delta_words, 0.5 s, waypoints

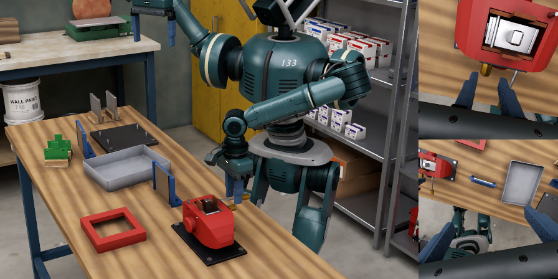R -158 371 1613, 0 100 0, -86 0 52, 110. L 62 736 1361, -1 100 0, -48 0 88, 33. Base. Camera 865, 0 39 92, 100 0 0

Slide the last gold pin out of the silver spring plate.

R right 0 L left 4 down 29 near 8 tipaway 0 B500500500
